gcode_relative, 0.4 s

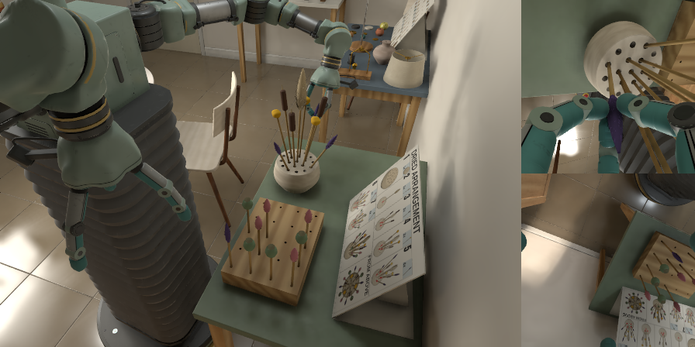R 431 -281 498, 0 0 -100, 0 100 0, 142, tips 0 -82 147, 71 41 147, -71 41 147. L 451 491 231, -7 -40 -91, 72 -65 23, 10, tips 0 17 146, 7 -4 145, -12 -7 145. Base. Camera 761 -485 862, -36 66 -66, 89 45 -4

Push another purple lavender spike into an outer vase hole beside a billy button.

T2 G91 G1 X1.6 Y9.4 Z22.7 A0.0 B0.0 C0.0 S18.0
T2 M100 (thumb) 0.0 3.1 0.1
T2 M100 (index) 4.4 -3.0 0.5
T2 M100 (middle) -3.3 -2.6 0.2
